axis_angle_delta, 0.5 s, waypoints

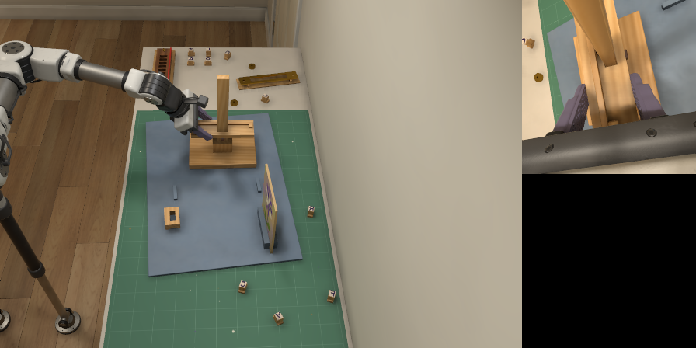R 685 353 135, 54 23 -81, 8 -97 -22, 51. Base. Camera 803 -699 1182, 3 65 -76, 100 1 5

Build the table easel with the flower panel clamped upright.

position: 0.0 0.1 -0.2; rotation: -0.32 0.95 -0.01 0.7; gripper: 7.0
base: 0.0 0.0 0.0
